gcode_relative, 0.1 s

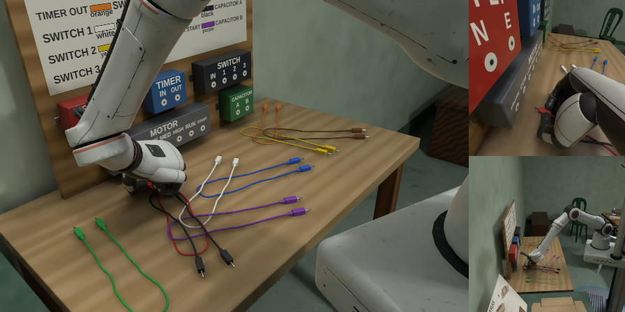R 686 273 2, 46 10 -88, 20 -98 0, 0, tips 24 51 155, 26 81 157, 9 61 105, -14 57 93, -30 56 85. Base. Camera -104 423 497, 79 -37 -48, -44 -90 -4

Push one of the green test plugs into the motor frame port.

M100 (thumb) 0.0 -1.3 -1.8
M100 (index) -0.8 1.1 -1.9
